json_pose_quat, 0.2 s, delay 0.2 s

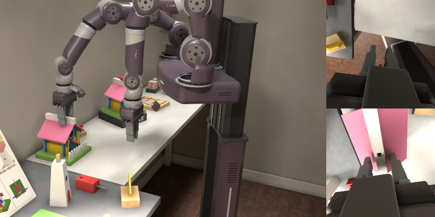R 521 -39 159, 1 -1 -100, -51 -86 1, 40. L 268 129 151, 0 0 -100, -51 -86 0, 22. Base. Camera 397 1406 734, -17 -92 -34, -98 17 4
{"right": {"position": [0.521, -0.039, 0.159], "rotation": [0.005, 0.964, -0.264, 0.004], "gripper": 0.040}, "left": {"position": [0.268, 0.129, 0.151], "rotation": [0.002, 0.965, -0.264, -0.001], "gripper": 0.022}, "base": [0.000, 0.000, 0.000]}

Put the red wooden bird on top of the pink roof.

{"right": {"position": [0.517, -0.056, 0.198], "rotation": [-0.001, 0.978, -0.209, 0.003]}, "left": {"position": [0.268, 0.128, 0.151]}}
